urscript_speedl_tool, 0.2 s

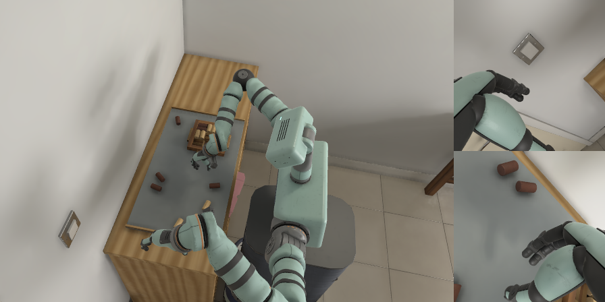R -19 1291 884, 21 98 -4, -93 21 30, 39, tips 12 14 105, 18 65 106, 4 64 105. L -98 912 366, 0 100 0, 98 0 -18, 81, tips 13 10 103, 18 -89 104, 3 -90 105. Base. Camera 1367, 5 80 60, 100 -7 0

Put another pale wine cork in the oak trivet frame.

speedl(in_tool([0.291, 0.010, -0.006, -0.26, 0.04, 0.14]), a=5) # right
rq_move(133) # right
set_thumb([0.000, 0.000, 0.000]) # right
set_index([0.000, 0.000, 0.000]) # right
set_middle([0.000, 0.000, 0.000]) # right
speedl(in_tool([-0.003, 0.001, 0.000, 0.00, 0.00, 0.00]), a=5) # left
rq_move(0) # left
set_thumb([0.000, 0.000, 0.000]) # left
set_index([0.000, 0.000, 0.000]) # left
set_middle([0.000, 0.000, 0.000]) # left
set_base([0.000, 0.000, 0.00])
